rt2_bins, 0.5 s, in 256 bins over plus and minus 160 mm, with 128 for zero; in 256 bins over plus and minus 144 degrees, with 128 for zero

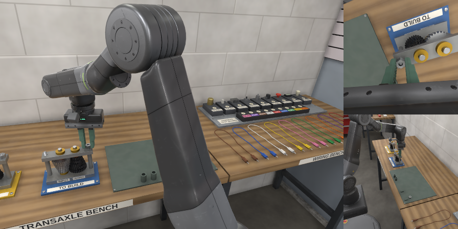R 549 208 116, 0 0 -100, 26 97 0, 16. Base. Camera -138 215 564, 82 -36 -45, -38 -92 6

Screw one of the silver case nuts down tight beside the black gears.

0 128 128 128 128 128 112 255 128 128 128
